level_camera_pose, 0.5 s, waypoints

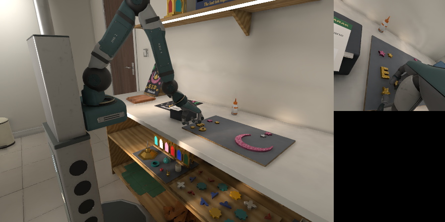R 122 356 825, 0 100 3, 100 0 8, 16, tips 17 25 107, 17 69 107, 6 43 74. Base. Camera 379, -1 32 95, 100 2 0
R531589456500600503600500508016t500500500i500500500m500500500 B500500500

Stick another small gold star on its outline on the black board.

R531593456499600504600500507016
